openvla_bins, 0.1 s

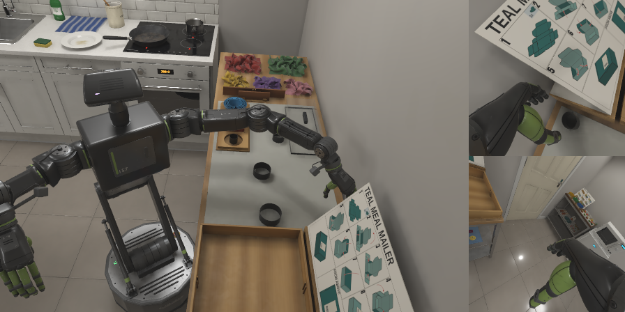R -512 290 868, -5 72 69, 53 60 -60, 96, tips 15 -12 123, 21 106 124, 4 106 125, -13 107 122, -28 104 102. L 381 169 1262, -4 73 68, -77 -46 44, 73, tips 15 -3 124, 21 -91 126, 4 -91 126, -12 -92 121, -28 -90 108. Base. Camera 1140, 5 -72 -69

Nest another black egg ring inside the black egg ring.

128 128 128 128 128 128 255 128 128 128 128 128 128 128 128 128 128 128 128 128 128 128 127 134 133 128 128 128 178 128 126 128 128 126 128 128 126 127 128 128 128 128 128 128 128 128 128
